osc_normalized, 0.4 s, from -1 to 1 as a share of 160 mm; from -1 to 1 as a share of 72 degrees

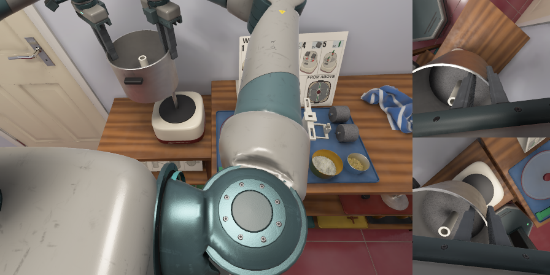R 674 -50 317, 0 0 -100, -70 -71 0, 24. L 683 163 316, 0 0 -100, 70 72 0, 23. Base. Camera 26 -210 767, 55 6 -83, 1 -100 -6

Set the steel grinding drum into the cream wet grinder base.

[-0.021, -0.358, -0.002, 0.000, -0.003, -0.003, 1.00, -0.015, -0.358, -0.001, 0.000, -0.001, -0.003, 1.00, 0.000, 0.000, 0.000]
